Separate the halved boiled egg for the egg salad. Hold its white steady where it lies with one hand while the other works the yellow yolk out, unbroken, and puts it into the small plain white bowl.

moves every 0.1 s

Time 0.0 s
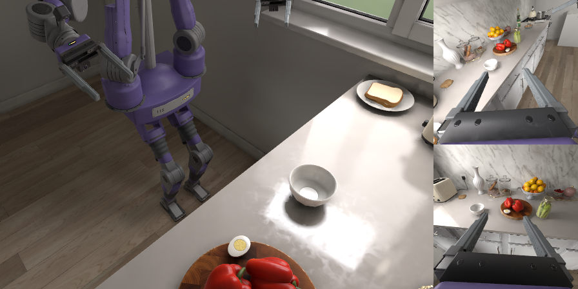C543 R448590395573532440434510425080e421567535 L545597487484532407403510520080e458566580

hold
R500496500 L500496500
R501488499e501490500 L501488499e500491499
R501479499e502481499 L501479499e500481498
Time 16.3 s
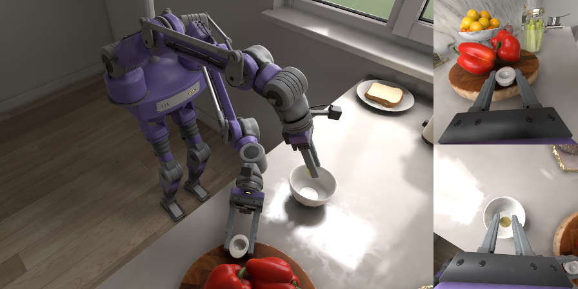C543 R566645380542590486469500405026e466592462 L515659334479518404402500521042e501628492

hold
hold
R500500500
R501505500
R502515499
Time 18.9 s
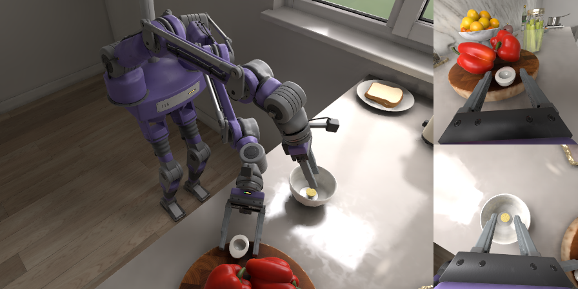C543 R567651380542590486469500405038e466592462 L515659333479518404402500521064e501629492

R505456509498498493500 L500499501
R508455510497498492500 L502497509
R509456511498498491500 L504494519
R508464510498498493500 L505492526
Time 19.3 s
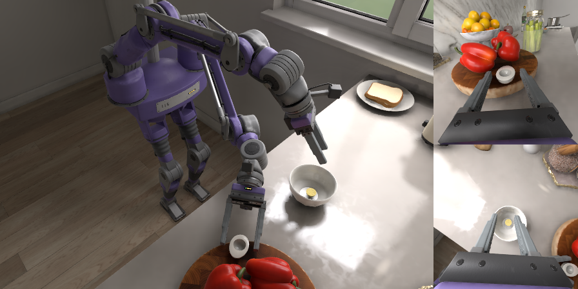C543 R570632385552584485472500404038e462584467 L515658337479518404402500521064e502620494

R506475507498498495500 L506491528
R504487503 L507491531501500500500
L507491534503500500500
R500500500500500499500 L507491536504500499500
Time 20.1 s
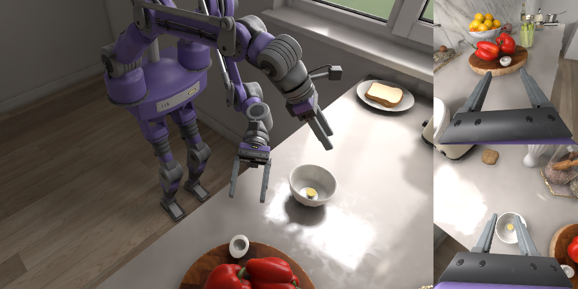C543 R571625387557581484473500404038e461582468 L521651365480524405402500521064e504589509

L501500503501500500500
hold
hold
hold
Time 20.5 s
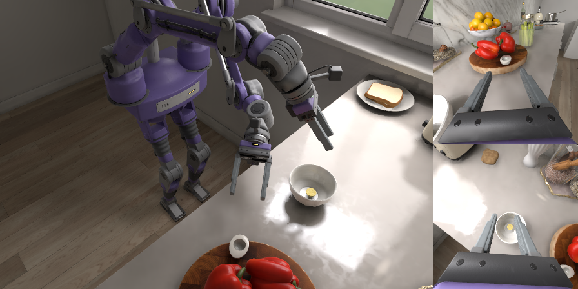C543 R571625387557581484473500404038e461582468 L521651365480524405402500521064e504588509

hold
hold
hold
hold
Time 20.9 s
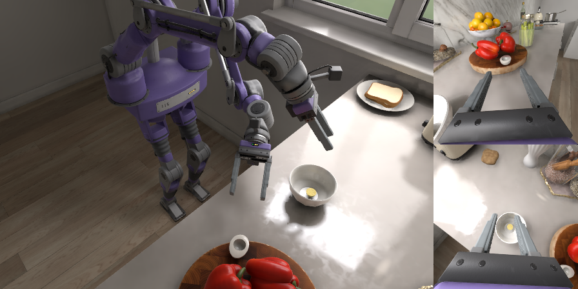C543 R571625387557581484473500404038e461582468 L521651365480524405402500521064e504588509

hold
hold
hold
hold
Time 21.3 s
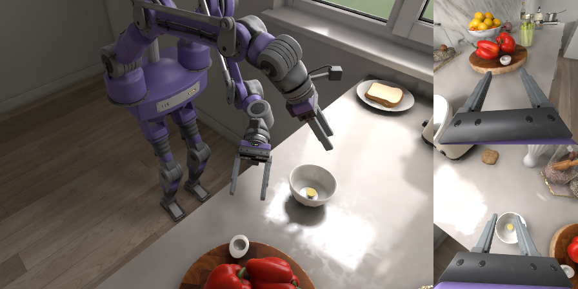C543 R571625387557581484473500404038e461582468 L521651365480524405402500521064e504588509

done
